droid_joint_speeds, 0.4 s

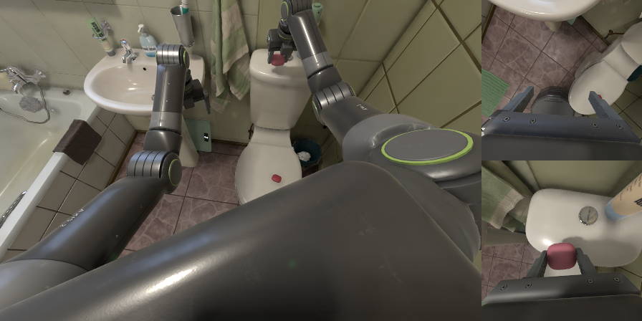R joints 46 34 67 25 -96 14, 686 -437 908, 32 -9 -94, -29 -96 -1, 54. L joints 55 -21 56 -7 -109 26, 598 -52 855, 0 0 -100, 0 -100 0, 110. Torso joints 673. Camera 116 -29 1364, 43 -19 -88, -40 -92 0

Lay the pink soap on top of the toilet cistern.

[0.50, -0.13, -1.18, -0.18, 0.63, -0.30, 0.55, 0.00, 0.00, 0.01, -0.01, -0.01, 0.00, 0.00, 0.000]
